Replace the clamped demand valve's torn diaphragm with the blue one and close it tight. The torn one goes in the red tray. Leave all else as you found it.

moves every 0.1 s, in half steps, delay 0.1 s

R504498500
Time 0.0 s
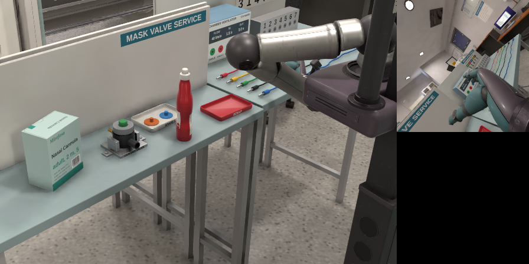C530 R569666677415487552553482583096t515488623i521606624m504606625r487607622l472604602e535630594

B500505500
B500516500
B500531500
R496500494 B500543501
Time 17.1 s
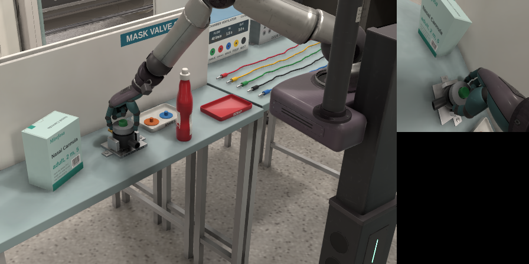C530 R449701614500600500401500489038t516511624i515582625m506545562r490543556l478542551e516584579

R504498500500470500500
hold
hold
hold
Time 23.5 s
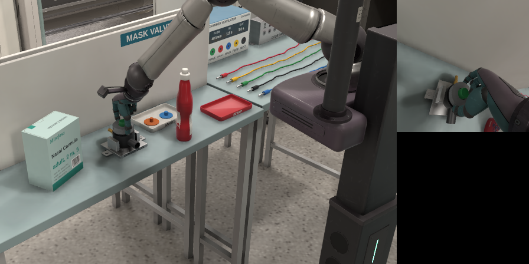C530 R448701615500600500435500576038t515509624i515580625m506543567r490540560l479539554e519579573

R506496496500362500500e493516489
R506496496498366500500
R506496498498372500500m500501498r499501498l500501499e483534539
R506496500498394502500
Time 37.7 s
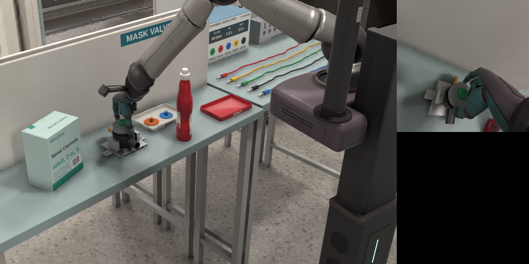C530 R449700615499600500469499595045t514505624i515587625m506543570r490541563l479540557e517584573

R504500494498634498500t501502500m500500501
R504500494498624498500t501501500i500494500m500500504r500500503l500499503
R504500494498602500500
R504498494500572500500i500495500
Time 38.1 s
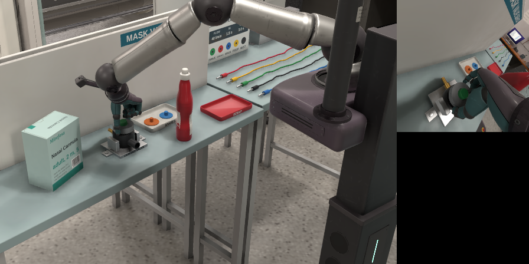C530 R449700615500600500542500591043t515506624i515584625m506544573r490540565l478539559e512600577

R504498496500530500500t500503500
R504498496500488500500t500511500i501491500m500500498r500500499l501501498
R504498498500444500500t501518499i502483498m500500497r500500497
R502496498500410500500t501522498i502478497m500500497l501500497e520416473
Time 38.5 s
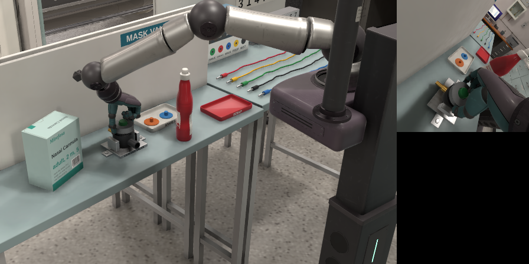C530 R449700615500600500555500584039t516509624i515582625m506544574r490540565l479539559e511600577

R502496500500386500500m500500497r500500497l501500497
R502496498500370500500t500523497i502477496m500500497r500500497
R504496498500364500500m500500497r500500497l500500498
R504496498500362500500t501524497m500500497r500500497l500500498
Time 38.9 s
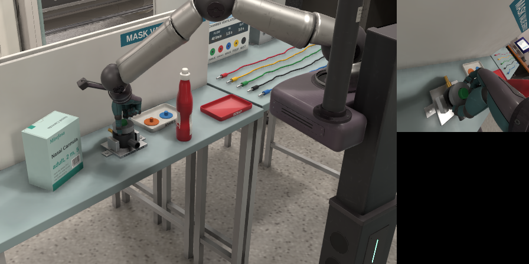C530 R449700615500600500493500600038t515509624i514581625m506544570r490540561l479539556e516585573

R504498498500360500500
R504498498500360500500t500524497m500500497r500501497l500501498
R506496498500360500500
R506496498500362500500m500500497l500501498e493514508
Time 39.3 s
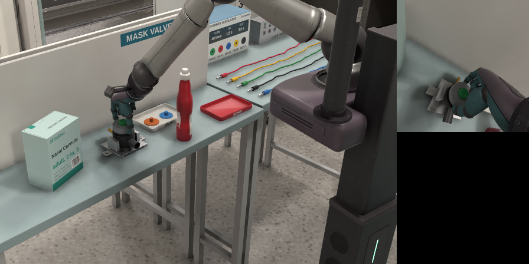C530 R448700615500600500424500565038t516509624i514581625m506544566r490541558l479540553e519578574

R508496499498368500500m500500497r500501498
R508496501498378500500e486528549
R508494503498402500500
R506492502498428502500m500501499r499501499l500501499
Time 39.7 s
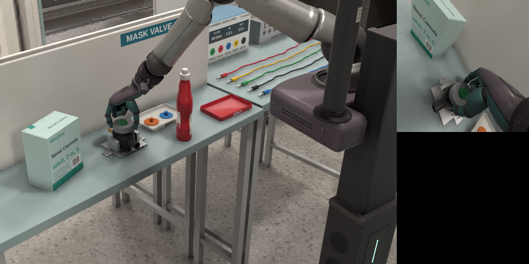C530 R449700614500600500400501496038t515510624i515581625m506544563r490542556l478541552e518582579

R506494502500458502500
hold
R504498504500492500500
hold
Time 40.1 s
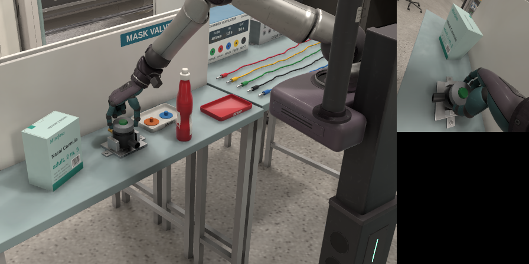C530 R449699614500600500404500471038t515511624i514583625m506545562r490542556l478542551e517583583

hold
hold
Rt501520497r500501500
hold
Re501498508
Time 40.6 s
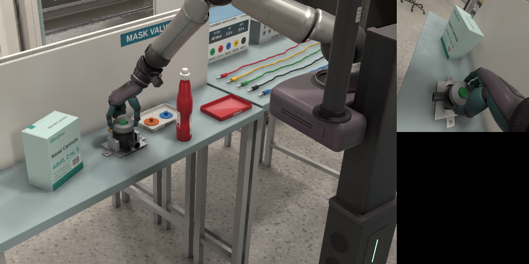C530 R449699614500600500405500470038t515511624i514583625m506545562r490543556l478542551e517583583

Re506492527
Re511484545
Re514482555
Re516484557
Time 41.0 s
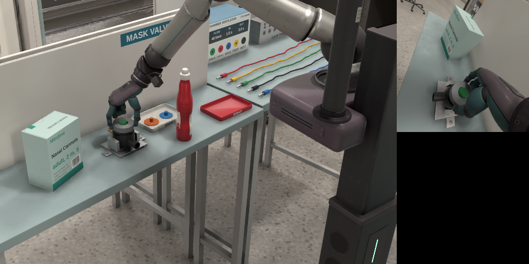C530 R449699614500600500405500470038t515511624i514583625m506545562r490543556l478542551e519580589

R502494502
R502490504
R502478502
R500464502
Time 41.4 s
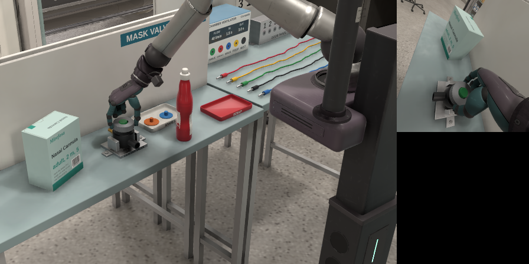C530 R450698614500600500405500470038t515510624i514582625m506545562r490543556l478542551e520578593

R498456500500504502500
R500452496500508500500
R501462484500518500500
R500472472500528500500
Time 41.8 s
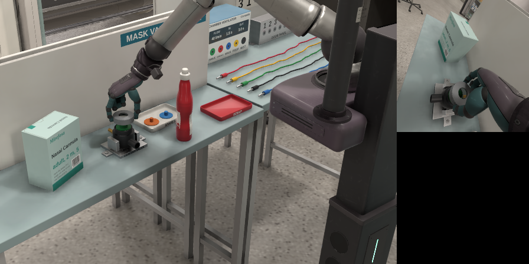C530 R449691613500600500403500474038t515510624i514582625m506545562r490543556l478542551e523573590

R501486460500538500500
R502494454500544500500
R502498450500548500500
R504498450500548500500
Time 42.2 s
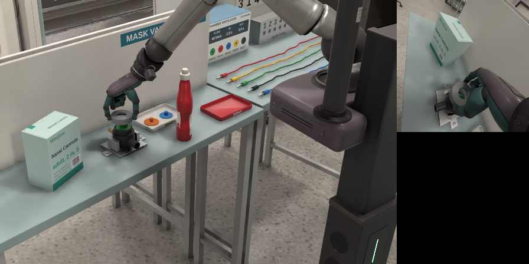C530 R449689606500600499400500497038t515510624i514582625m506545562r490543556l478542551e525569583

R504498450502548500500
R502498452502548500500
R502498450502548500500
R504500452500548500500
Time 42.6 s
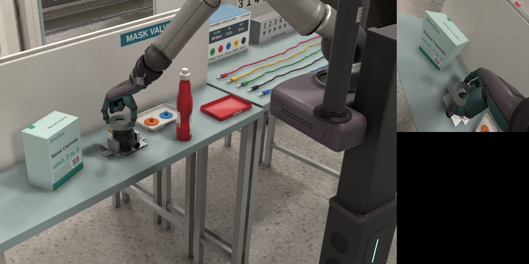C530 R448689598500600500403500525038t515510624i514582625m506545562r490543556l478542551e526568574

R504504454500548500500
R503510458500550500500
R503520464500548500500
R502530470500548500500
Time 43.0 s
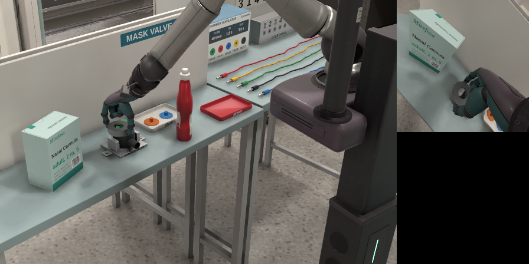C530 R448691591500600500414500551038t515510624i514582625m506545562r490543556l478542551e526569565

R504538474500548500500
R502540478502548500500
R502542478502548500500
R502542480500548500500
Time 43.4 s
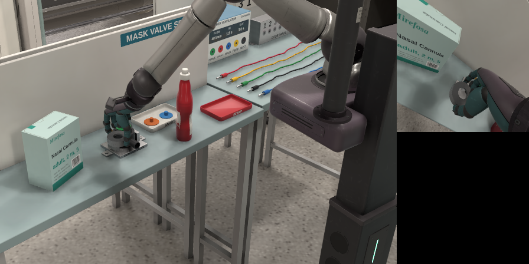C530 R448698587500600500432500573038t515510624i514582625m506545562r490543556l478542551e523576558

R502542478500548500500
R504544480500548500500
R504546480500544500500
R503548482500538500500
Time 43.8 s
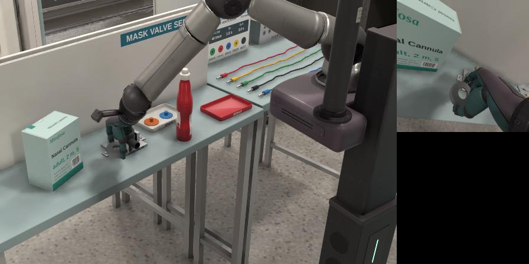C530 R448705584500600500454500589038t515510624i514582625m506545562r490543556l478542551e520585555

R503548488500528500500
R503548492
R504540496500508500500e486540503
R502530498
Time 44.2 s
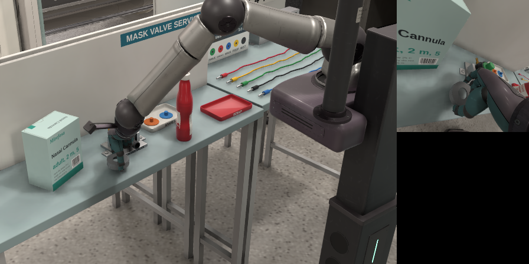C530 R448713582500600500465500594038t515510624i514582625m506545562r490543556l478542551e517593554

R502516500
R502508500t501519498i503479497
Rt500508500i501491500
R504498500t500499500i500501500
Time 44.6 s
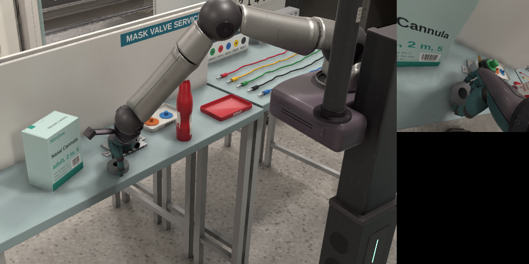C530 R448716582500600500466500594039t515510624i515582625m506545562r490543556l478542551e516595555

Rt500497500i499503500
Rt500496500i499505500
R502496500t500495500i500506500m500499504r500498504l500499503
Rt500497500m500498507r500499503
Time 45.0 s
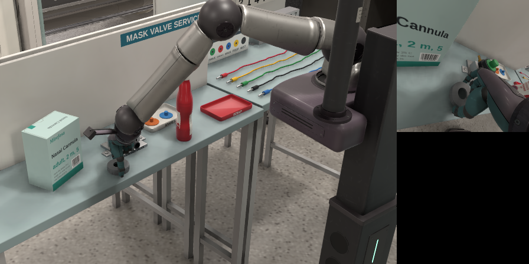C530 R448716582500600500466500594046t515505624i514587625m506545563r490543557l478541551e516595554

Rm500499509r500498507l501498506
Rl501499504
Rm500500505r500500504l500500503
Rt500501500i500499500m500500503r500500502l500500502
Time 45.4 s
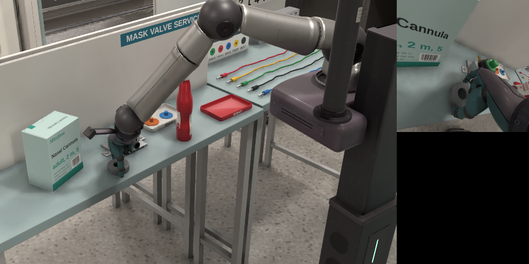C530 R448716582500600500466500594048t515504624i515590625m506543572r490541563l478540557e516595555

Rr500500502
R502498498l501499502
Rr500500502l501500501
Rl501500501
hold
R502498500
Rr500499500
hold
R502492500
R504484500
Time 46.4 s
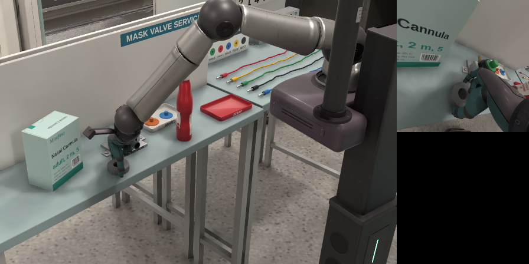C530 R448716582500600500466500594047t515504624i515589625m506543574r490540566l479539559e516595555

R504468500
R504454502500500502500
R505436510497502508500
R512422521495504518500t500510500i500490500
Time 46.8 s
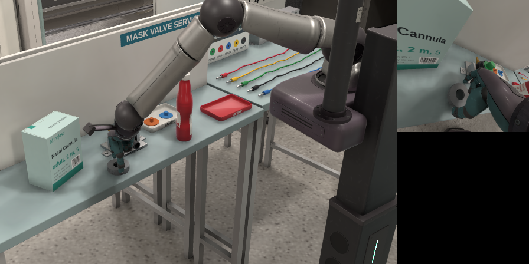C530 R448710583499600500466500594047t515504624i515589625m506543574r490540566l479539559e518589555

R519408540492506529500t500512500i500487500
R528404556489508539500t500512500i500488500
R534414577487508543500t500509500i500495500
R539432591486510545500t500502500i500496500
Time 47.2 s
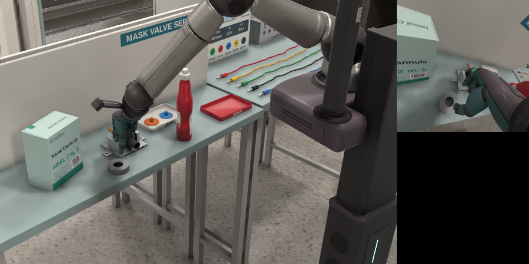C530 R450696589482598495469499595028t515516624i515576625m506543574r490540566l479539559e526576551

R544454606486510545500t500501500
R546470610486510545500
R542476604487508541500t501507499i501492499m500500499r500500499l500500499
R531478587489506535500t500502500i500498500m500500501r500501500l500499500
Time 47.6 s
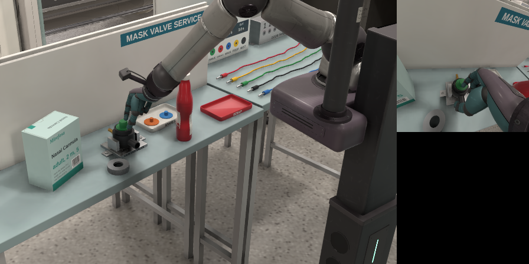C530 R456689607458590489475500597025t515519624i515573625m506543574r490540566l479539559e528584537

R519480560494504526500t501509499i501491499m500500499r500501498l500500499
R513488535497502516500t500498501i500503501m500500501r500500501l500500501e493538489
R507494515499500508500r500500501e496516498
hold
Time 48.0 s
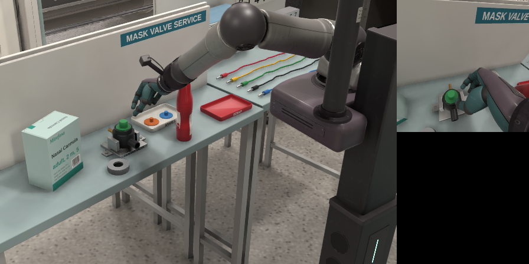C530 R459686616446583487477500597018t515524624i516569625m506543574r490540566l479539559e527593533

hold
hold
hold
R500502500
R496506500
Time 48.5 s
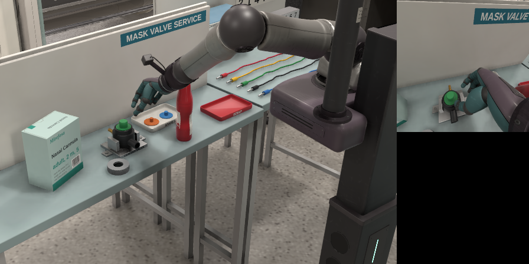C530 R459686616445583487477500597022t515521625i515572626m506543574r490540567l479539560e527593533

R488514497
R478524494
R468532494
R466538493
